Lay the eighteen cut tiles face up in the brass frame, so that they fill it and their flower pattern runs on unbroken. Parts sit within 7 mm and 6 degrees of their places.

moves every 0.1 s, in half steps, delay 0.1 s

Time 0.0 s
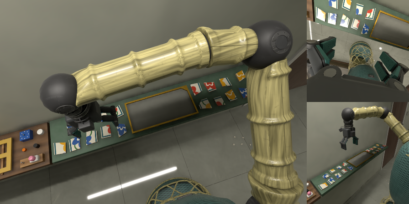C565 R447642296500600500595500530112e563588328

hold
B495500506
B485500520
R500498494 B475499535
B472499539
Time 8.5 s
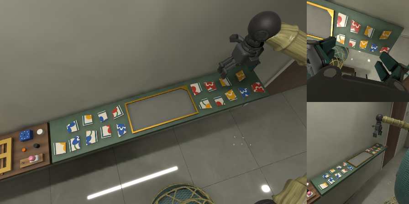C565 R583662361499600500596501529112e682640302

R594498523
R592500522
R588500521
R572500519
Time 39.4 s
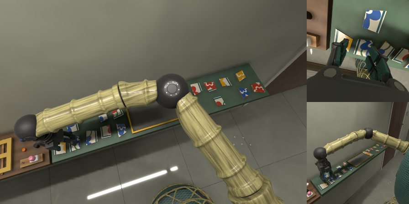C565 R388699291502600499595498531059e503632316

R463508490501502503500
R484506498
hold
hold
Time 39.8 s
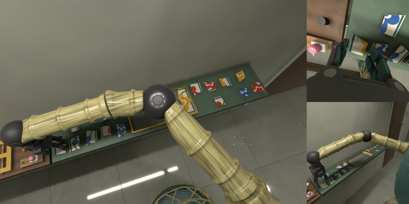C565 R381701289501600500595499530059e498633312

hold
hold
R500510500
R500520500
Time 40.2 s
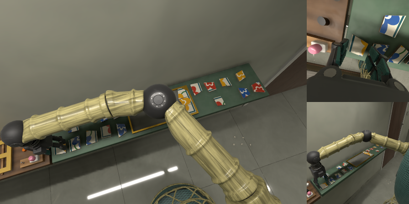C565 R381701289501600500595499530059e499633313

R500526500
R499526502
R500524500
R500518500
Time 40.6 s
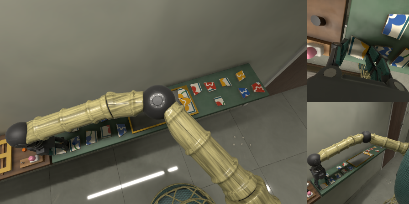C565 R381707289501600500595499530059e498637313

R500510500
R502504501
hold
R500500500500502500492
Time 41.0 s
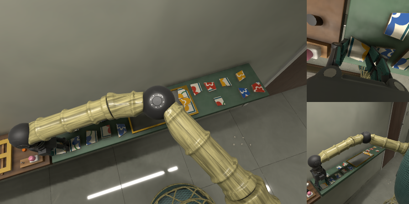C565 R381709289501600500595499530059e498637314

hold
hold
hold
R500496500
R500490500500500500495
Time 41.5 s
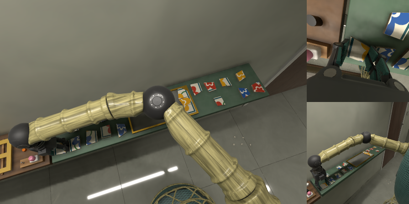C565 R381709289501600500596499529055e498637313

R500480500
R500472500
R500476500
hold
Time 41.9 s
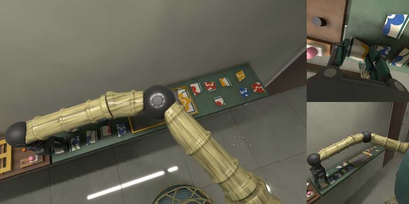C565 R381704289501600500596499529055e498635313

R501498498
hold
hold
R507492503500502500500
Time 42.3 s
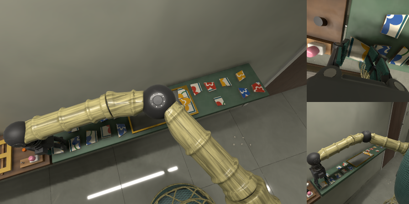C565 R381704289501600500596499529055e498635313

R520484510500506500500
R548480525500516500500
R580480537500526500500
R601482549500532500500
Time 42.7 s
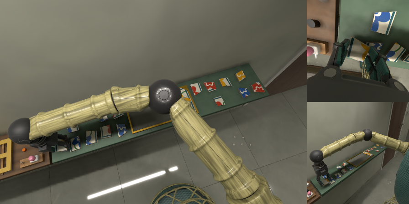C565 R388701293501600500598499521055e503632316

R609486552498534499500
R609492552498536499500
R611498552498538499500
R611500553499538497500
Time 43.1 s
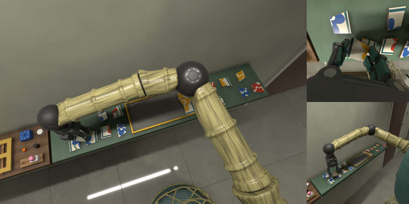C565 R411699303499600500600501495055e525626329

R610500554501536498500
R610498554501536498500
R612498553499536497500
R611500553498536499500
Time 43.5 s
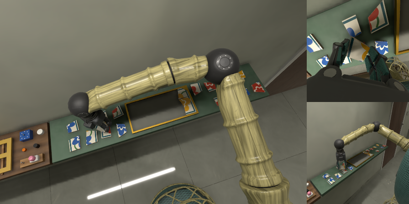C565 R437698316500600500594500465055e555621339

R611500553500536500500
R611500553501536498500
R611498553499538497500
R610500554499538497500
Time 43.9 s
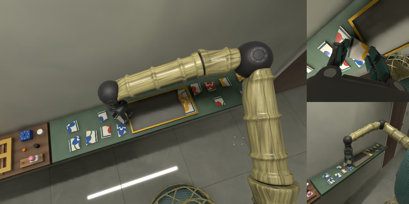C565 R461699328499600500581500441055e579619342

R610498554501536498500
R609500552501536498500
R609498552500536500500
R610500554498536499500e610512486
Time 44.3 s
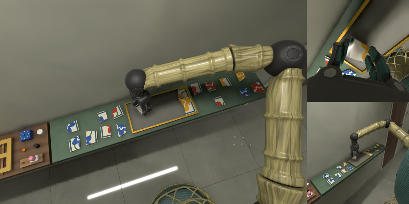C565 R484699339499600500562501422055e604618340

R610500554498536499500e607516483
R607504551501536498500e600514478
R598508546501534498500
R582512537501528498500
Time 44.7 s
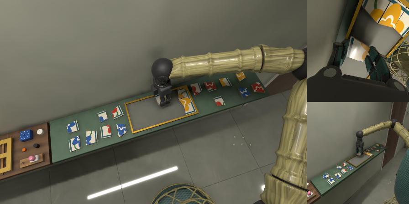C565 R507700350499600500540500408055e626622336

R559514531501520498500
R534514517501512498500
R514510508
hold
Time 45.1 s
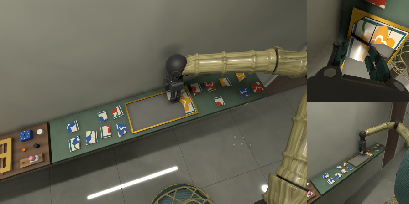C565 R516702355500600500530500405055e633624333

hold
hold
R500504500
R500508500
R501510498
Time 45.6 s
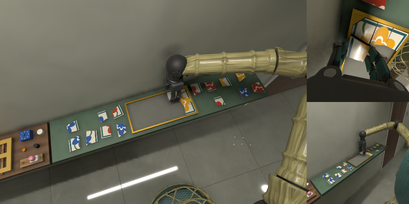C565 R516703355500600500530500405055e633624333

R501510498
R498510499
R498508499
R500506500
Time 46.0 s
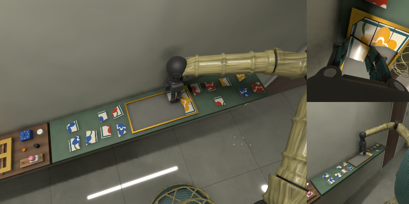C565 R516705355500600500530500405055e633625334

R501502503
R501500503
R501500503
hold
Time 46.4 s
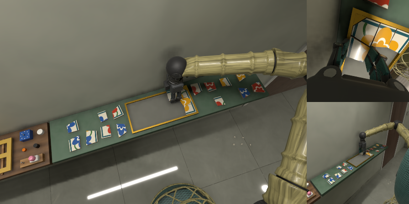C565 R516706355500600500530500405055e633625334

hold
hold
R499500497500502500515
R499500497500502500504
R502492501500498500500
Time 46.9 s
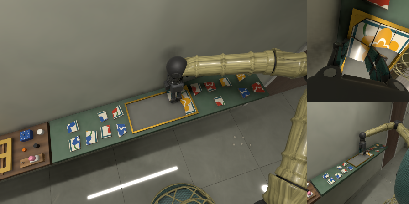C565 R516706355500600500530500404063e633625334

R507482503500494500500
R526474505500482500500
R551470513500466500497
R572472519500454500500
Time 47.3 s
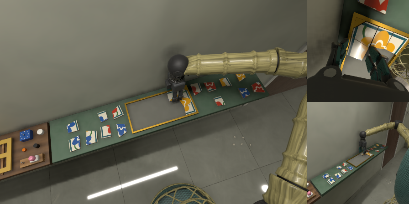C565 R520702357500600500539500408057e639625331

R583478523500448500500e571526469
R586486522500444500500e572532467
R586494522501442498500e568530466
R585498524501442498500e565528465
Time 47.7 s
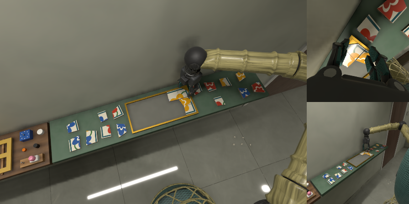C565 R538698361499600500571501430057e655631324

R585500524501444498500e563532464
R587500524501444498500
R588500523499442497500
R586500522498442499500
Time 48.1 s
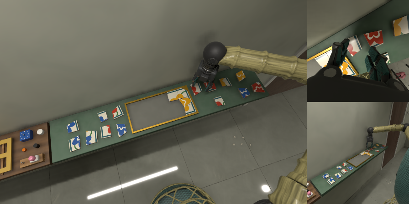C565 R557698367500600500594500466057e668638316

R586500522500444500500
R583500523501444498500
R581502522501446498500
R569506520501452498500
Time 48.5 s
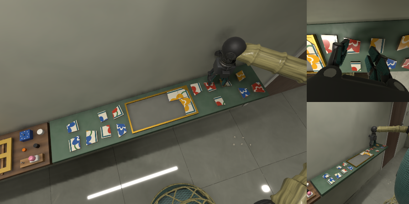C565 R576698372500600500600500508057e679644307

R556508515501462498500
R537508510501474498500
R518506504501488498500
R506504500501496498500
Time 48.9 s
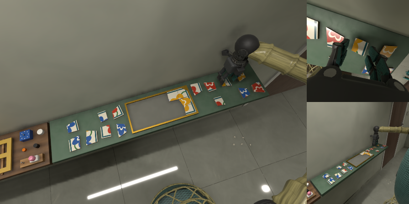C565 R587700375501600500595499532057e683647303

hold
R498500499500500500500
hold
R498498499
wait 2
R498498499
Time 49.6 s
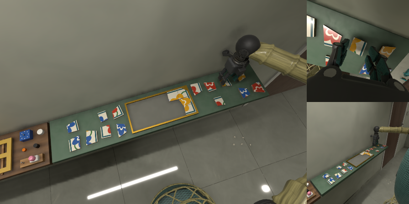C565 R587700375501600500594499533057e683647303

hold
R498498499
R498498499
hold
R498500499
R498510499
R498520499
R500524500
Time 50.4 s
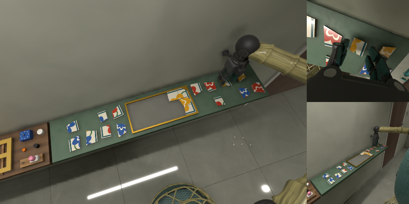C565 R587702375501600500594499533057e683647303

R501524498
R499522497
R498518499
R498510499
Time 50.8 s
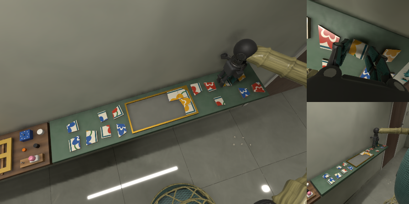C565 R587707375501600500594499533057e683648303

R498504499
hold
R498500499500500500488
hold
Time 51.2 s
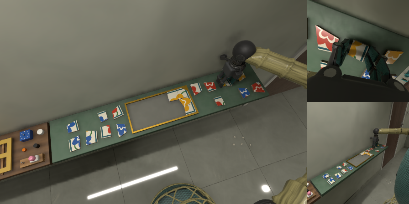C565 R587708375501600500594499533057e683649303

hold
hold
R501498498
R501492498500500500495
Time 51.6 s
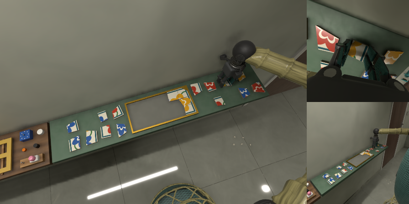C565 R587708375501600500594499533048e683649303

R498484499
R498476499
R498472499
R500480500
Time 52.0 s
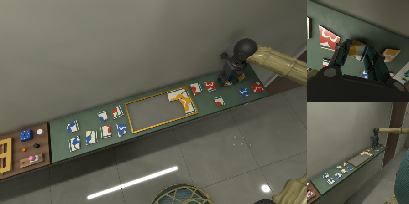C565 R587704375501600500594499533048e683648303

hold
hold
hold
hold
R493492495500504500500
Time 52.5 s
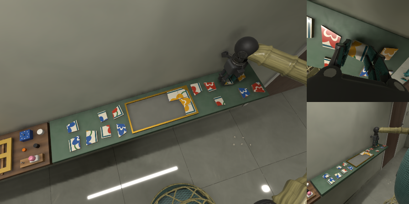C565 R587703375501600500594499533048e683647303

R485484490500510500500
R464480476500524500500
R442480461500540500500e485490516
R429484452500550500500
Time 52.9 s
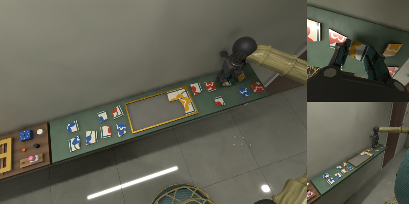C565 R582700372501600500598499520048e682646304

R423488449500556500500
R421492449500558500500
R420496446499556502500
R420498446499556502500
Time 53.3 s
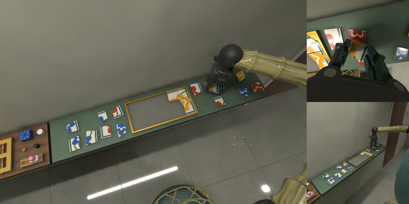C565 R563698359501600500597499474048e674640311

R422500447499558502500
R421500449499558502500e451474535
R422498447498556499500e450476537
R422498447499556502500e440468535
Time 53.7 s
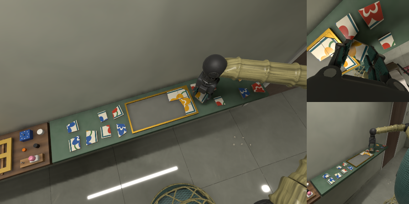C565 R547698348501600500577499436048e663634319

R419500448499556502500e440464533
R421502449499556502500e436468534
R427508451499554502500
R440514460499544502500
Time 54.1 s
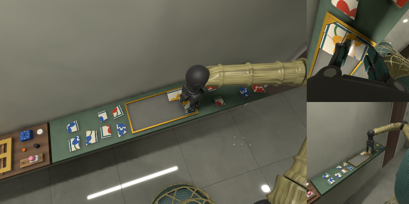C565 R532699338500600500549500413048e653628324

R457514473500532500500
R474514484500518500500
R488510493499508502500
hold
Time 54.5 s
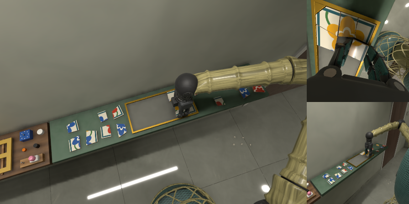C565 R524702333500600500530500405048e643624329

R500500500
hold
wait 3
R500500500
hold
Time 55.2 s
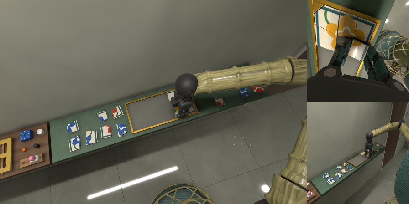C565 R524702333500600500530500405048e643624329

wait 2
Re497488497
Re492460488
Re486440482
R499498497e483434478
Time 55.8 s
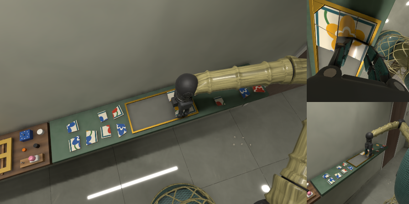C565 R524702333500600500530500405048e642617327

Re479432477
Re477432476
Re473432475
R498498499e470430472
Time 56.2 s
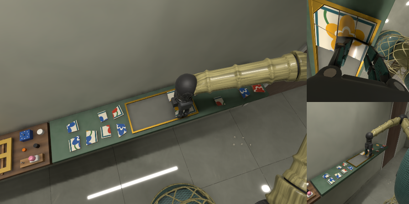C565 R524702333500600500530500405048e637603322

Re467430468
Re463430467
Re461432466
Re458434465
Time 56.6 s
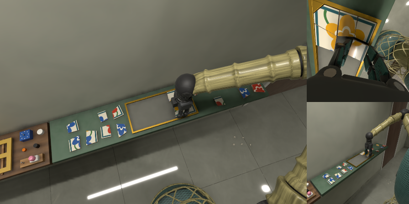C565 R524702333500600500530500405048e629588315

Re456434464
Re452436463
Re448438461
R498498499e447442461
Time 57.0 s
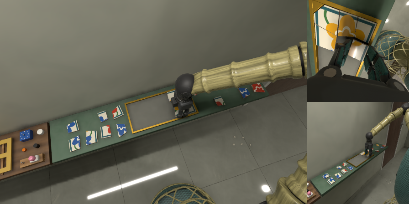C565 R524702333500600500530500405048e622578309

Re447446461
Re445450460
Re442452461
Re442456461
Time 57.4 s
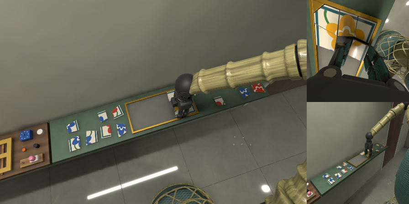C565 R524702333500600500530500405048e607564298

Re442460461
R500498500502502501500e442464461
Re443468464
Re443472464
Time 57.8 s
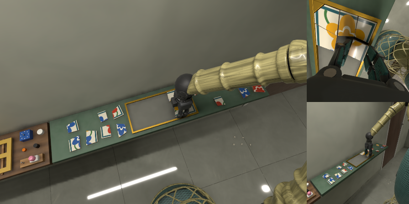C565 R524702333500600500530500404048e595556290

Re444476466
Re462486477
hold
hold
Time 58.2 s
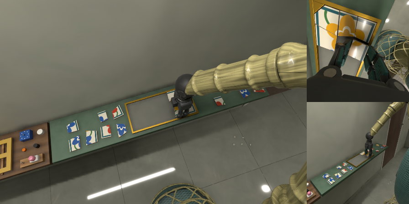C565 R524702333500600500530500404048e587552285

R500500500
R500504500
R500508500499498497500e508508514
R503510499e512512519
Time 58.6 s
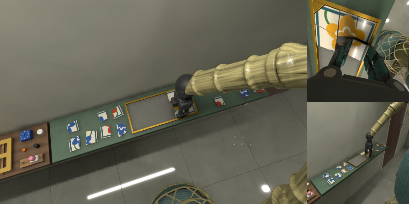C565 R524703333500600500530500405048e588553287

R502510501500500500500e513510518
R501510498e513510516
R499508497e513512516
R501506498e514510514
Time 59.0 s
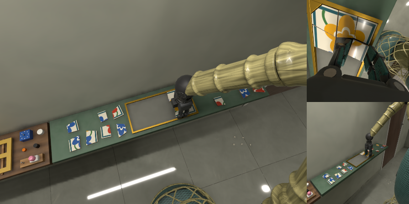C565 R524705333500600500530500405048e590555290

R501504498e517510513
R501502496e519510512
Re518508509
hold
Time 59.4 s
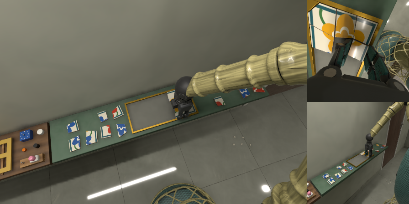C565 R524706332500600500530500405048e594557293

hold
R498500499500500500515
R500500500500500500503
R502498501
